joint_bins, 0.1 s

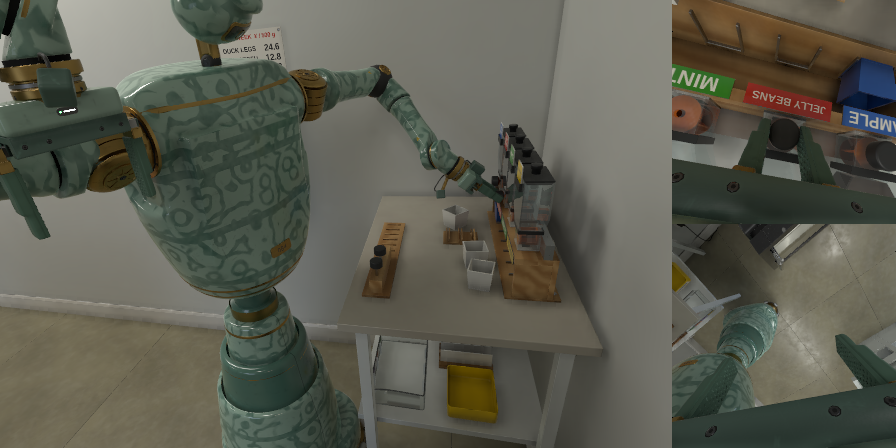R joints -39 99 88 132 -120 157 172, 249 -341 456, 0 0 -100, 0 -100 0, 110. L joints 72 92 -109 107 4 -41 -58, 430 574 139, 74 33 -58, -41 91 -1, 30. Torso joints 387. Base. Camera 730 -490 610, -58 68 -45, 79 61 -10

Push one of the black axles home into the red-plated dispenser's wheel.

128 128 128 128 128 128 128 255 128 128 128 129 128 127 128 107 128 128 128 128
